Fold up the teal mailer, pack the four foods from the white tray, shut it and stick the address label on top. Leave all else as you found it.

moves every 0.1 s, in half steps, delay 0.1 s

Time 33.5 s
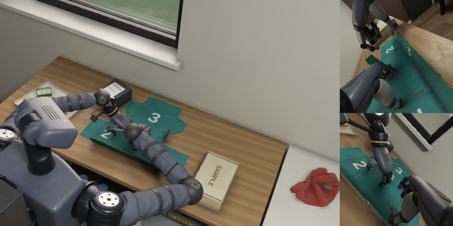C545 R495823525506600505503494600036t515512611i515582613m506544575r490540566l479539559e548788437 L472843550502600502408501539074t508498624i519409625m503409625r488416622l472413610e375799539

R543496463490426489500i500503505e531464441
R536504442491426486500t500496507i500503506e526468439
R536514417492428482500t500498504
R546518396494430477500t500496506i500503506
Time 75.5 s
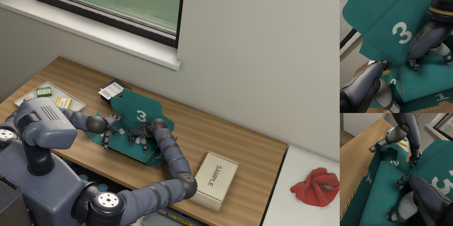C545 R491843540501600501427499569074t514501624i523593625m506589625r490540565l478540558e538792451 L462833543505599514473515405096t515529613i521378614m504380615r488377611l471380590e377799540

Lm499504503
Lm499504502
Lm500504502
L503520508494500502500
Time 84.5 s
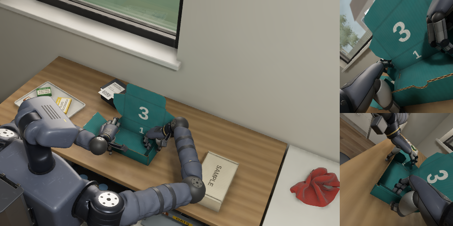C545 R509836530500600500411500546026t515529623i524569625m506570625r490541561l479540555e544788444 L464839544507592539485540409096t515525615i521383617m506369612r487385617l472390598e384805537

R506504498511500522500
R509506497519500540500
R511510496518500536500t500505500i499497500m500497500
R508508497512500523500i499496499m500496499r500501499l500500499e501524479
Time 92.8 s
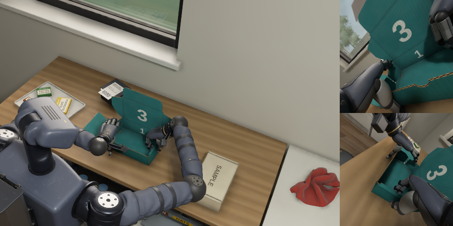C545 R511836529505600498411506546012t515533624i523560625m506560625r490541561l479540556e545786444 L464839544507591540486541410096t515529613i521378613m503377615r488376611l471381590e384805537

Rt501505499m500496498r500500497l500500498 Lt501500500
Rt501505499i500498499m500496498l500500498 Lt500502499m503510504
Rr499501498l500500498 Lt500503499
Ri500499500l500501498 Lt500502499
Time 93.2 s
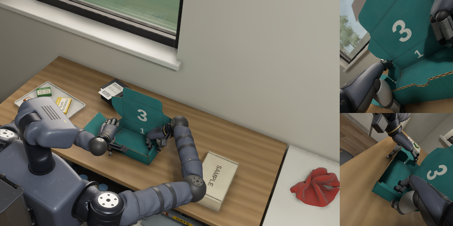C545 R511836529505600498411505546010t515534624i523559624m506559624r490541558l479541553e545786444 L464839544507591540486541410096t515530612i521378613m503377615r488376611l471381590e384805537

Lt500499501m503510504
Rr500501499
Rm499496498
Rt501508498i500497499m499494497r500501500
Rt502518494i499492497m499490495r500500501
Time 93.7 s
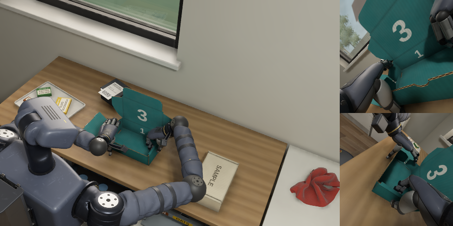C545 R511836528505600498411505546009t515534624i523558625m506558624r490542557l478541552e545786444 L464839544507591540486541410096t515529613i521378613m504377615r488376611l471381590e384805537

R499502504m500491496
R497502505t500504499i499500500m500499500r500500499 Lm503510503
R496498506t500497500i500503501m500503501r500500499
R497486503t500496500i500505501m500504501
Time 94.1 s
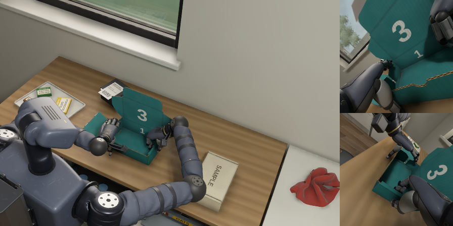C545 R511836529505600498411506546008t515534624i523557624m506557624r490542557l478541552e544786445 L464839544507591540485541410096t515529613i521378613m505378614r488376611l471381590e384805537

R503468501t499500500i501501500m500501500
R516442497499500498500t500501500i500501500m500501500 Lm501510504
R526426496t500496500i500504500m500504500e510458499 Lm500510504
R520448496499500498500t500496500i500505500m500505500r500500501
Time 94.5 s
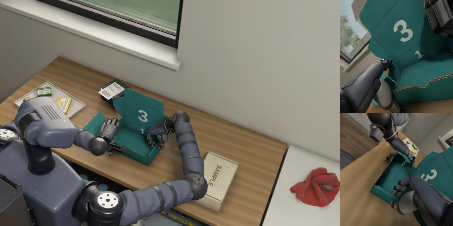C545 R513824528506600498411506546014t515532624i523561625m506561624r490542557l478541552e546780444 L464839544507591540485541410096t515529613i521378613m506377614r488376611l471381590e384805537

R508482499t500496500i500505500m500505500r500500503l500499502
Ri500503501m500503501r500499504l501497503 Lm499510505
Ri500502501r500499502l501498505
Rt500499501m500501501r500498504
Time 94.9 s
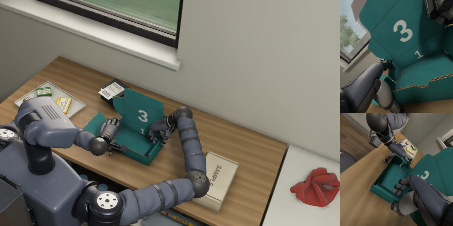C545 R514822528506600497412507546023t515528624i523566625m506566625r490541560l479539555e546779444 L464839544507591540485540410096t515529613i521378613m504376614r488376611l471381590e384805536

Rl500500503 Lm500511505
Rr500499503l500500503
Rr500500502l500500502
Rr500500502 Lm500512504
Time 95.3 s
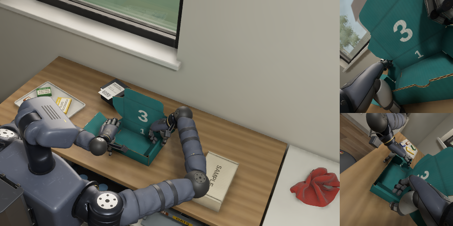C545 R514822528506600497411507546024t515527625i523566625m506566625r490540564l478539559e546779444 L464839544507591540485540410096t515529613i521378613m504376615r488376611l471381590e384805537

Lm501513504
Rr500500501
hold
Lm500513505
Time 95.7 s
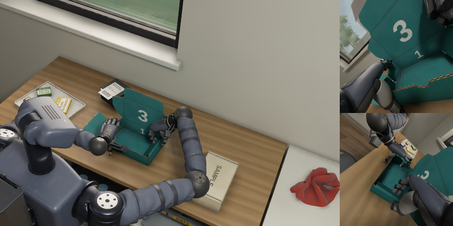C545 R514822528506600497411507546024t515527625i523566625m506566625r490540565l478539559e546779444 L464839544507591540485540410096t515529613i521378613m504377614r488376611l471381590e384805537

R503504501
R508514499498502501500
R514526498
R512534498500502500500
R506536500
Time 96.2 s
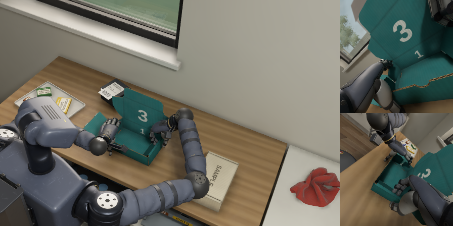C545 R516825527506600497412507547024t515527625i523566625m506566625r490540565l478539559e547781443 L464839544507591540485540410096t515529613i521378613m504376614r488376611l471381590e384805537

R506544500i500501500
R510556499m501503501 Lm500513504
R512554498i501504502
Ri501506503m501507503 Lm499513504
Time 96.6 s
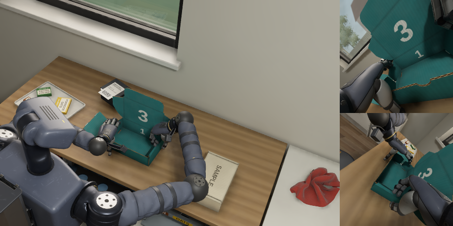C545 R515827528504600500412504547020t515527625i523562623m506562623r490540565l478539559e546782443 L463839543507592540485540410096t515529613i521378613m505378615r488376611l471381590e384805536

R514542498i501507504m501508504
R512534498i501508504m501509504
R510534499i501509504m501509504 Lm499512504
Rm501509504
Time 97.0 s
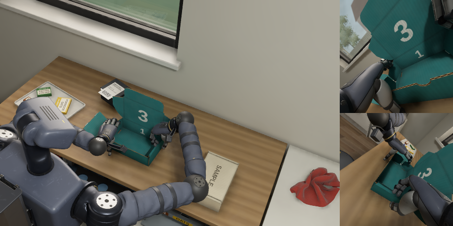C545 R515826527504600499412504548021t515527625i524564625m506564624r490540565l478539559e547782442 L464839543507591540485541410096t515529613i521378613m504378615r488376611l471381590e384805537

R508536499i501509502m501509503
Ri501509502m501509503
R506534500m500509503 Lm500511504
R505518503i500509502m500509503
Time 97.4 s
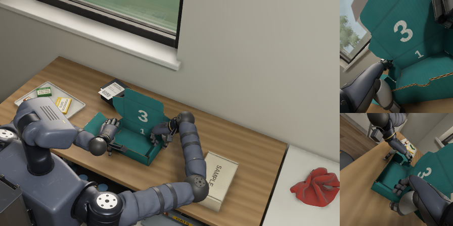C545 R516826527504600499412504548023t515527625i524566625m506566625r490540565l478539559e547782442 L464839543507591540485541410096t515529613i521378613m503378615r488376611l471381590e384805537

R503502503t500499500i500510502m500510503
R496492506 Lm501511504
R488488508500500500500t500497500i501508501m500509502
R473490513503500508500i500500499m500506501e497494509 Lm503510504
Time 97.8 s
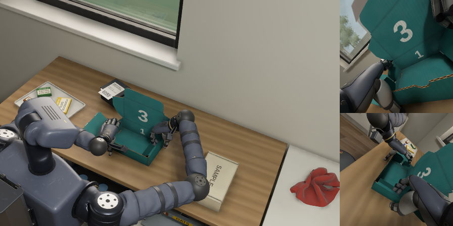C545 R515824527505600498412506547034t515526625i524575627m506575628r490540565l478539559e546781443 L464839544507591540485541410096t515529613i521378613m502378615r488376611l471381590e384805537

R465498516506500513500i500495498m500496498
R475514513506500513500m500493498
R490532508505500509500i500496499m500494498 Lm503509504
R499550504504500507500i500498500m500497499
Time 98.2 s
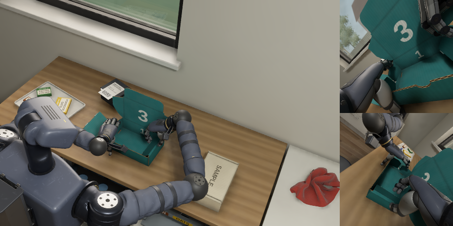C545 R509826530497600502412497547031t515524625i524570625m506571626r490540565l478539559e546784443 L464839544507591540486541410096t515529613i521378613m503378615r488376611l471381590e384805536

R503560501504500507500t500503500i500497501m500495500
R506550500507500515500t501505499i500499500m500498499
R510534499512500523500t501511498i499497499m500496499r500501498l500501498
R511522496513500527500t502519494i499493497m500493497r500500497l501500497 Lm503508504
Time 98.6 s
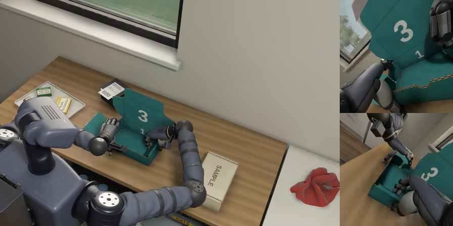C545 R510836530487599507413485547025t515527624i524567625m506567625r490540565l478539559e545792440 L464839544507591540486541410096t515529613i521378613m503378615r488376611l471381590e384805536

R511516496513500525500t502523492i499490497m499490496r500500497l501501497
R508512499m499491496r500500497l501501498
R504510499t501517494i499492498m499491497r500500497l500500498
R504510499r500500497l500500498
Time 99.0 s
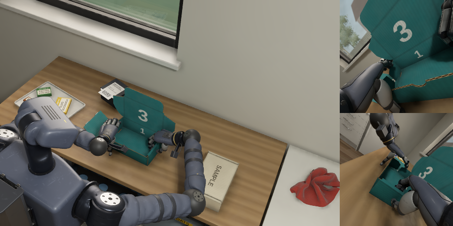C545 R511837529476596514415473545010t516536622i523561623m506561623r490541561l479540556e545796437 L464839544507591540485540410096t515529613i521378613m506376615r488376611l471381590e384805537

R504510501497500499500t501516494i499493498l500500498 Lm500510503
R504510501495500497500t501517494i499493498m500492497r500501497l500501498
R504510501494502496500i499492498l500501498 Lm499511503
R504510501494502494500m500491497l500501498
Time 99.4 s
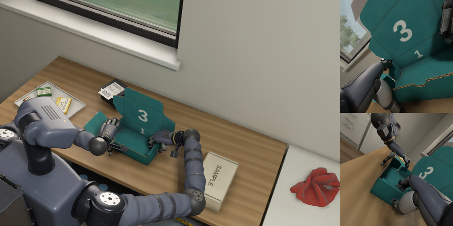C545 R512837529478597513414475545007t515538622i523560624m506560623r490543559l478541553e545795437 L464839544507592540485540410096t515529613i521378613m506376614r488376611l471381590e384805537

R503510501493502492500i499491497r500501498l500501498
R503510501493502492500m500490496r500501498e503486508 Lm499511504
R503510501494500494500 Lm498512504
R503510501496500495500
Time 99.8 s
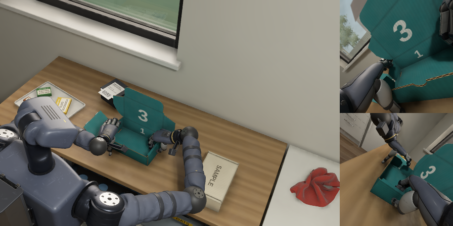C545 R512837529484598510413481546006t516538622i523559624m506559623r490544557l478542551e546793438 L464839544507592539485540410096t515529613i521378613m505376614r488376611l471381590e384805537

Rt500516494m499491497r500500499
Lm499512505
hold
L499510503492502503500m499513505
R503510501494500496500 L496498508483512506500
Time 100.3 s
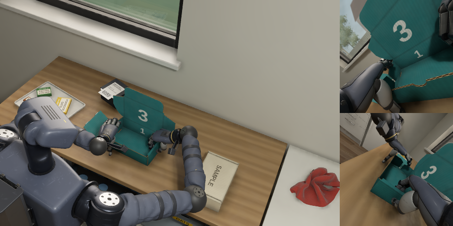C545 R512837529485598509413482546006t515538622i523559623m505559624r490544556l478542551e546793438 L464839544507592539485540410096t515529613i521378613m504376614r488376611l471381590e383805537

R503512501493500492500 L492482513471524507500
R501514502492500488500 L493460517459522509500
R501516502491500484500 L499438515454514513500e484448522
R501518502491500484500 L506414511456506512500m501500500e509442522
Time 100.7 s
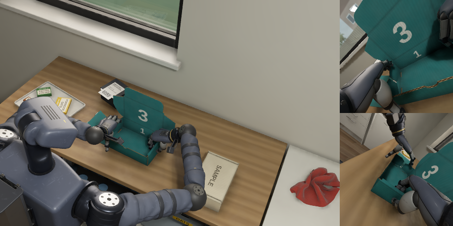C545 R511837529491599506412489547005t515538622i523559623m505559623r490544556l478542551e545790440 L462833545505598519471520406096t515529613i521378613m503387618r488376611l471381590e377797540

R502520499491500486500 L503404508461504511500t500498501m501494498r500503502l500502502e516444518
R502526499491502486500 L491428505479514507500t500496502i500502501m501493498
R502532499489500485500 L478462505496530501500i500503503m500496500r500503502l501503503
R502536499489500487500t503519493i499494499m500493498 L467482509506552498500t500497502i500502501r500502502
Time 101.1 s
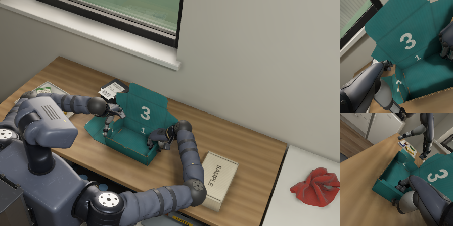C545 R511837529500600502412499547004t515538622i523558623m505558623r490544556l478542551e545788443 L461816545499600498462498407096t515526614i521379614m504382617r488379612l471383592e374788543

R502540499490500489500 L463488514509570495500t500491504i500505502m500503501r500503503l500503502
R502542499492500490500 L472492511510580491500t500497502i500504503m500502502r500503502
L485492507509582489500t500498501i500502502m500501500r500504503l500503502
L498492501506576487500t500504499i500500501m500501502
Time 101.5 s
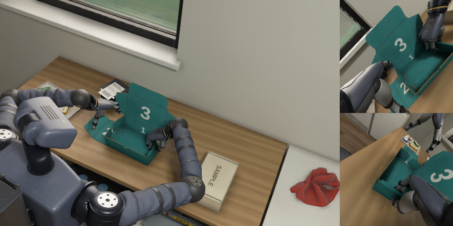C545 R511838529508600499412507547005t516538623i522558624m506557623r490544555l478542551e544786445 L454812547505600504421507438096t515521618i521383617m504383619r488382615l472386595e353786540

L507494496504562488500t500499501i500501501m500499500r500502501
R505538496 L508498497502536493500t500494502i500505502m500502501
Lt500501500i500502502m500502501
L504504505499502498500t500499501i500502501
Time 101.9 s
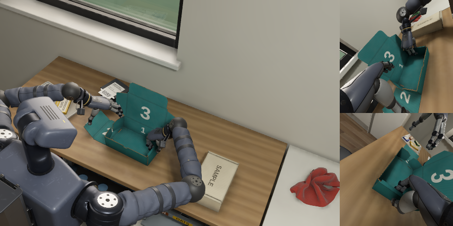C545 R511838529508600499412507547005t516538623i522558624m506557623r490544555l478542551e544786445 L455810545513599505405514471096t515519619i521386619m504384619r488385617l472388596e348786538

Lt500490503i500506502m500503501
L504504505t500500499i500500499m500500501l500500501
Li500497499m500499500
Lt500506498
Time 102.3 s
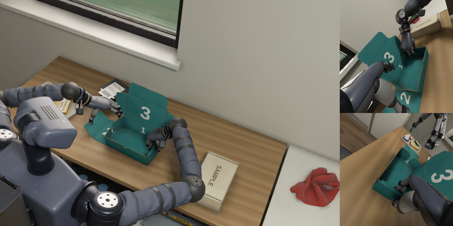C545 R511838529508600499412507547005t516537623i522558624m506557623r490544555l478542551e544786445 L455811545514599505405515472096t515516619i521388620m504386621r488385617l472388596e347786538

L506504504499500503500
Lt500501500
hold
hold
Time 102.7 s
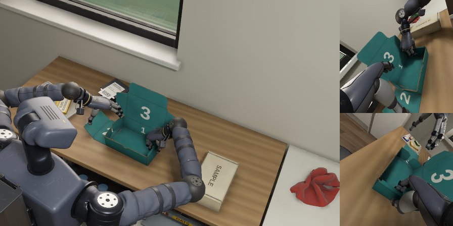C545 R511838529508600499412507547005t516537623i522558624m506557623r490544555l478542551e544786445 L455811545513599504405514472096t515521618i521385619m504385621r488385617l472388597e348786538

Li500501500
Lt500498501i501503502m500502501r500509502l500501501
Lt500494504i502505504m501504503r500539501l501521509
Lt500493504i502510505m502507504r501565479l505555503
Lt500493503i502506503m502507503r502560454l507567475
Lt500496502r502532455l505545455
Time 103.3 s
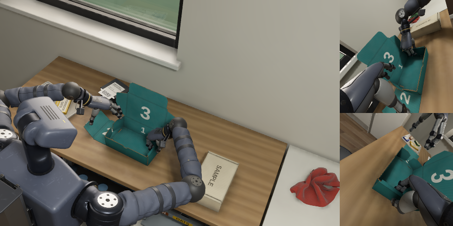C545 R511838529508600499412507547005t516537623i522558624m506557623r490544555l478542551e544786445 L455811545513599504405514472096t515515622i523393624m506390624r489443606l476432605e348786538

Lr501507475l502516465
Lr501501493l500501483
Lr500500498
L504504505500502500500t500497501i500503501m500503501r500499497
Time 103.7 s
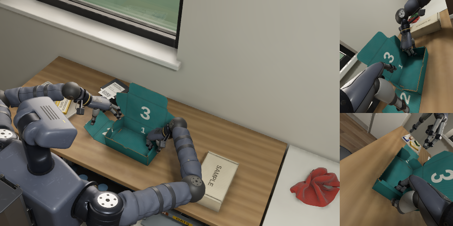C545 R511838529508600499412507547005t516538623i522558624m506557623r490544555l478542551e544786445 L455811545513599504405514472096t515512623i524394624m506394625r490460570l478461561e348786538

L506504504500504500500r500499496
L506506504500506500500t500497501i500504501m500502500r500500497
L508506504501508502500t500492502i500506501m500504500r500500498l501499498
L509504503501508502500t500497501i500504501m500503500l501500499
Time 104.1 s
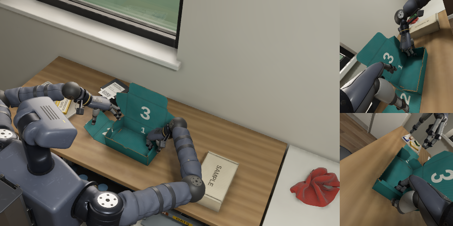C545 R511838529508600499412507547005t516537623i522558624m506557623r490544555l478542551e544786445 L455811545514599505404514475096t515509624i524398625m506397625r490460566l478461560e348786538

L511504503501510502500t500496500i500504500m500505500e506494504
L513506502503510501500i500503500m500505500l500500501
L513506502503510501500t500498499i500503499m500505500
L515506501503510501500t500497500i500503500m500505500
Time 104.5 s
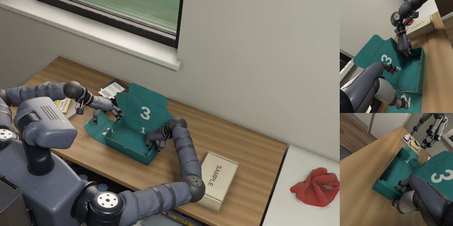C545 R511838529508600499412507547005t516537623i522558624m506557623r490544555l478542551e544787445 L457811544513599505403514482085t515503625i524404626m506403625r490459566l479461559e350785539

L517506501504512501500t500496500i500504500m500505500
L520506498504512501500t500495500i500505500m500505500
L522508497504512501500m500505500
L522508497506512500500t500496500i500504500m500505500
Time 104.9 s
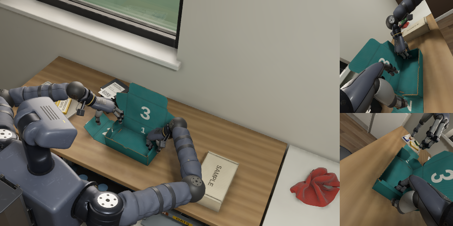C545 R511838529508600499412507547005t516538623i522558624m506557623r490544555l478542551e544787445 L460812543513599507401514491074t515498625i523409625m506409625r490459566l479461560e353786540

L524508496506512500500t500496500i500505500m500505500
L524508496507510502500t500496500i500505500m500505500
L525508494507510502500t500496500i500505500m500505500
L529508493508512499500t500491500i500505500m500505500
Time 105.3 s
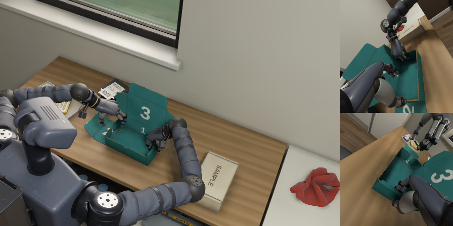C545 R511838529508600499412507547005t516538623i522558624m506557623r490544555l478542551e544787445 L464813542514598512401514500063t515494625i523415625m506416625r490459566l479461560e358787541

L529508493508510499500t500496500i500505500m500505500
L530510490508510499500t500491500i500505500m500505500
L532510489510510499500t500497500i500505500m500505500
L534510489510508499500t500496500i500505500m500505500
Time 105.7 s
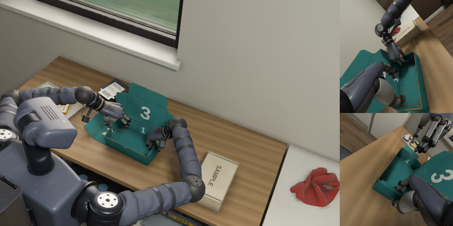C545 R511838529508600499412507547005t516538623i522558624m506557623r490544555l478542551e544787445 L470814539515597517401514509049t515485625i523421625m506422625r490459566l479461560e363788542

L534510489510506499500t500496500i500505500m500505500
L541510482516506497500i500505500m500505500
L551512469523506492500t500496500i500505500m500504500
L567516453529502486500t500495500i500505500m500505500
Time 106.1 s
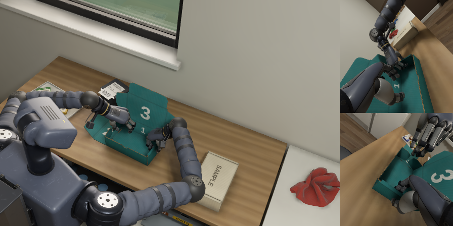C545 R511838529508600499412508547005t516538623i522558624m506557623r490544555l478542551e544787445 L478815535518595527402515515038t515481625i523428625m506428625r490459566l479461560e371791542

L579520438534500481500t500495500i500504500
L585526438527500480500t500495500i500503500
L582536450515500489500t500496499i500502499m500502499e580544476
L561536469507498496500t500488497i500506498m500506498r500500498l500500498e561528480
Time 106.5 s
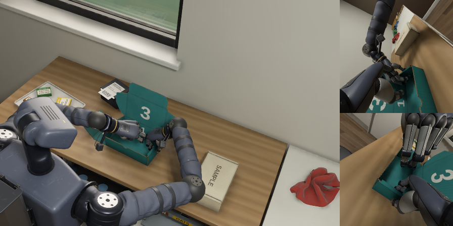C545 R511838529508600499412507547005t516538623i522558624m506557623r490544555l478542551e544786445 L494819523530584545405523520028t515475625i523433625m506432625r490459566l479461560e388801538

L532522487t500497499i500502500m500501500r500501500l500500499
L509508501t500493499i500503500m500503500r500500499l500500498
Lt499505501i500497501m500497501r500500501l500500501
Lr500500501
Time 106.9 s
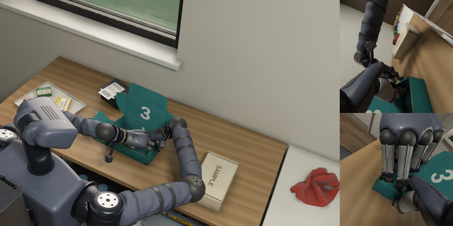C545 R511838529508600499412508547005t516538623i522558624m506557623r490544555l478542551e544786445 L500822519530583547405524519016t515468623i523436625m506436625r490460565l478461558e391802537

hold
L504506505t500502501
L504518505
L504532505
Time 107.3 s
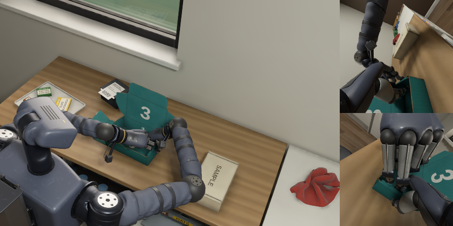C545 R511838529508600499412507547005t516538623i522558624m506557623r490544555l478542551e544786445 L500823520530583547405524519025t515473624i523433625m506433625r490460566l478461559e391803537

L503536503
L503530503
L503524503
hold
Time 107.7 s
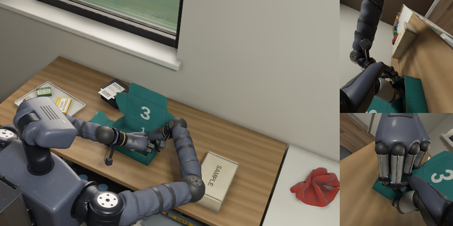C545 R511838529508600499412508547005t516538623i522558624m506557623r490544555l478542551e544786445 L500827519532582547405525520026t515473625i523432625m506433625r490460566l478461559e390806535

Li501502500
Li502502500
Rt502518493m500495498
Rt501515495i500496499m500496499 L499520509
Rt501513495i500497499m500497499 L497526509i502502500
